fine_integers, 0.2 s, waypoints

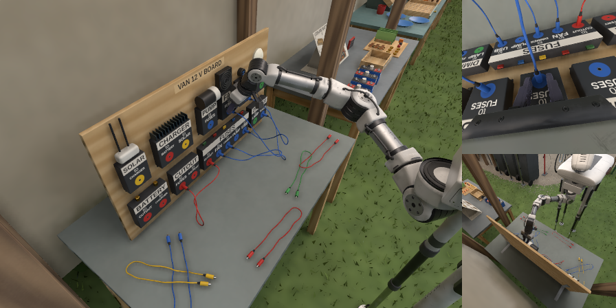R 965 -39 292, 48 0 -88, -2 100 -1, 29. Base. Camera 382 732 946, 45 -58 -68, -80 -60 -1
96540,-3948,29224,-311,26375,-22,2948,0,0,0

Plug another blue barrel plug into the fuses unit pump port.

91540,-3955,33224,-309,26370,-20,2948,39,-1,-1
